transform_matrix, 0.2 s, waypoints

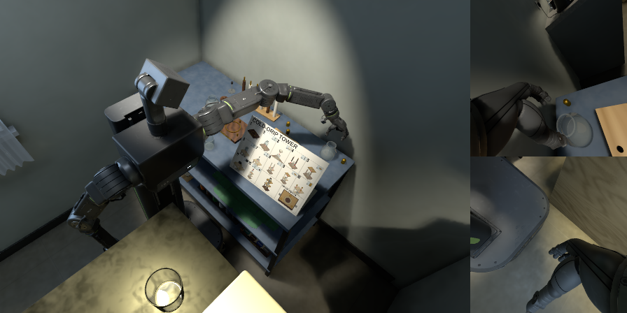R -49 -298 440, -62 8 -78, 78 0 -62, 81, tips 13 -10 103, 18 89 104, 3 90 105, -11 90 102, -24 88 86. L 394 758 943, 0 -1 -100, -90 -44 1, 64, tips 13 -1 105, 20 -78 105, 5 -78 105, -9 -34 55, -18 -33 50. Base. Camera 688 -307 1952, -42 47 -78, 70 71 4
right matrix: 0.055 0.783 -0.619 -0.049 0.996 -0.004 0.084 -0.298 0.063 -0.622 -0.781 0.440; gripper: 0.081; thumb: 0.013 -0.010 0.103; index: 0.018 0.089 0.104; middle: 0.003 0.090 0.105; ring: -0.011 0.090 0.102; little: -0.024 0.088 0.086
left matrix: 0.436 -0.900 -0.003 0.394 -0.900 -0.436 -0.010 0.758 0.007 0.007 -1.000 0.943; gripper: 0.064; thumb: 0.013 -0.001 0.105; index: 0.020 -0.078 0.105; middle: 0.005 -0.078 0.105; ring: -0.009 -0.034 0.055; little: -0.018 -0.033 0.050
base: 0.000 0.000 0.000

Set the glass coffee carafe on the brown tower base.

right matrix: 0.055 0.783 -0.619 -0.049 0.997 -0.004 0.083 -0.298 0.063 -0.622 -0.781 0.439
left matrix: 0.490 -0.872 -0.003 0.393 -0.872 -0.490 -0.002 0.767 0.001 0.003 -1.000 0.909; gripper: 0.065; thumb: 0.013 -0.001 0.104; ring: -0.008 -0.034 0.056; little: -0.017 -0.033 0.051
